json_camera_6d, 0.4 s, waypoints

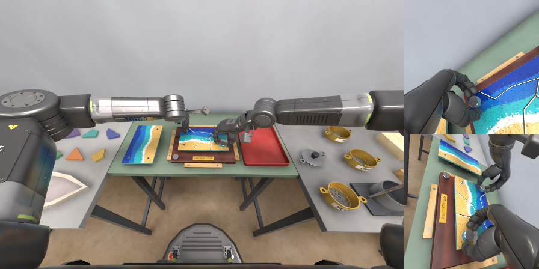R 91 36 578, 1 67 75, -86 -37 34, 32, tips 15 24 124, 23 71 126, 7 70 125, -10 41 60, -22 40 54. L -77 -29 635, -1 66 75, 3 75 -66, 31, tips 15 -23 124, 24 -69 125, 6 -70 125, -10 -41 60, -22 -40 54. Base. Head 0 46. Camera 526, 0 -66 -75
{"right": {"position": [0.091, 0.036, 0.578], "rotation": [-0.506, 0.645, -0.573, -0.863, -0.373, 0.342], "gripper": 0.032, "thumb": [0.015, 0.024, 0.124], "index": [0.023, 0.071, 0.126], "middle": [0.007, 0.070, 0.125], "ring": [-0.010, 0.041, 0.060], "little": [-0.022, 0.040, 0.054]}, "left": {"position": [-0.077, -0.029, 0.635], "rotation": [0.999, -0.020, 0.027, 0.033, 0.748, -0.662], "gripper": 0.031, "thumb": [0.015, -0.023, 0.124], "index": [0.024, -0.069, 0.125], "middle": [0.006, -0.070, 0.125], "ring": [-0.010, -0.041, 0.060], "little": [-0.022, -0.040, 0.054]}, "base": [0.000, 0.000, 0.000], "head": [0.000, 0.806]}

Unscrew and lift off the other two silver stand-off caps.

{"right": {"position": [0.091, 0.037, 0.578], "rotation": [-0.872, 0.367, -0.325, -0.490, -0.648, 0.583], "gripper": 0.031, "thumb": [0.014, 0.023, 0.124], "index": [0.023, 0.070, 0.126], "middle": [0.007, 0.069, 0.125], "ring": [-0.010, 0.041, 0.064], "little": [-0.021, 0.040, 0.058]}, "left": {"position": [-0.078, -0.029, 0.634], "rotation": [0.882, 0.354, -0.312, -0.472, 0.660, -0.585], "gripper": 0.031, "thumb": [0.015, -0.023, 0.125], "index": [0.024, -0.069, 0.125], "middle": [0.006, -0.070, 0.126], "ring": [-0.010, -0.041, 0.065], "little": [-0.021, -0.040, 0.058]}, "base": [0.000, 0.000, 0.000], "head": [0.000, 0.806]}
